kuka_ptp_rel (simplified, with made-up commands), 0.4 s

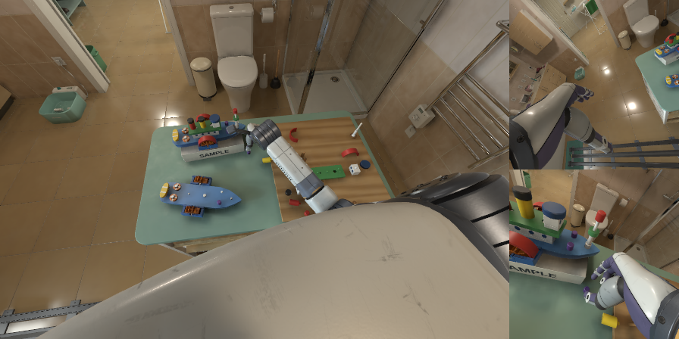R joints 10 13 -15 100 0 -70 48, 566 -190 74, 10 23 -97, 91 -41 0, 16, tips 15 25 125, 15 68 126, 6 44 74, -10 40 66, -21 39 59. L joints -48 78 99 113 94 -103 11, 338 506 532, 0 0 -100, -100 0 0, 96, tips 15 12 123, 21 -106 124, 4 -106 125, -13 -107 122, -28 -104 102. Torso joints 873. Base. Head -23 60. Camera 111 -26 707, 46 -19 -87, -39 -92 0

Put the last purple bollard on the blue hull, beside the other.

R: PTP_REL {A1 0.42, A2 1.32, A3 -2.44, A4 -3.05, A5 -2.33, A6 2.15, A7 6.82}
L: PTP_REL {A1 -0.02, A2 -0.03, A3 -0.05, A4 0.09, A5 -0.01, A6 0.06, A7 0.04}
